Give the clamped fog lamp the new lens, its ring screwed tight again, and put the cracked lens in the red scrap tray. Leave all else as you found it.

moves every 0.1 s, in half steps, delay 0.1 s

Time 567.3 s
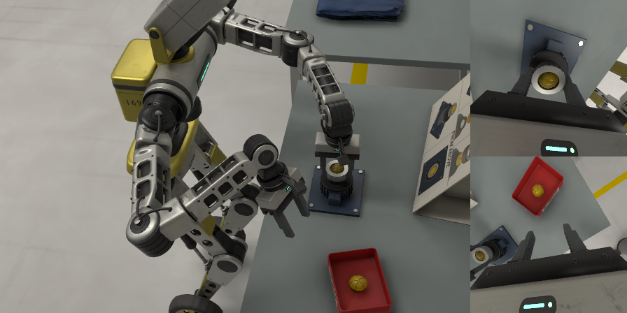C547 R505786459532592477442500419057e427760442 L534811517499600500404500529057e515759587

L502500504501608498500
L503500502501608498500
L503500502500608500500
L503500502498608499500
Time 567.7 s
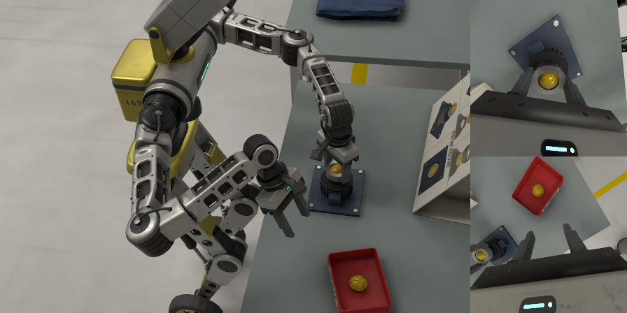C547 R505786459532592477442500419057e427760442 L534811517499600500464500593057e515758586

L503500502498608499500
L503500502498608499500
L502500501498608499500
L502500501500608500500
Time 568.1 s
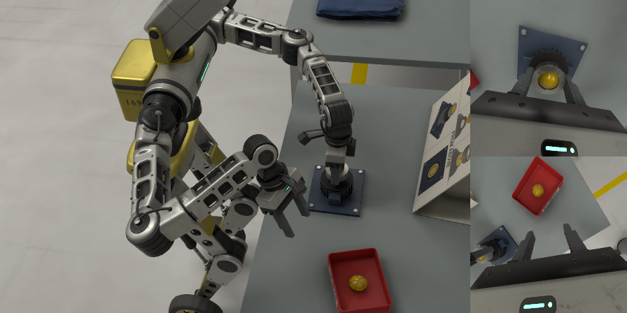C547 R505786459532592477442500419057e427760442 L534811517500600500542500591057e515758587

L503500499500608500500
L503500499500600500500
L503500499500562500500
L503500499500522500500
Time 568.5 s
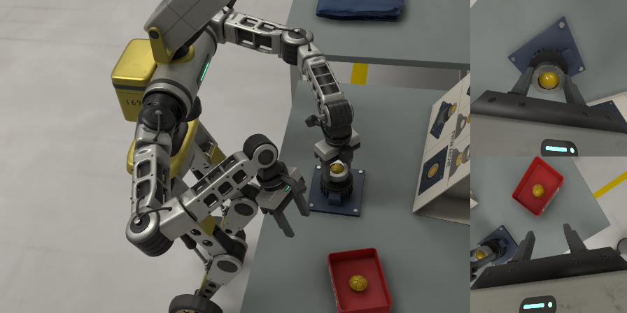C547 R505786459532592477442500419057e427760442 L534812517500600500589500545057e515757587

hold
hold
L503500499500500500510
hold
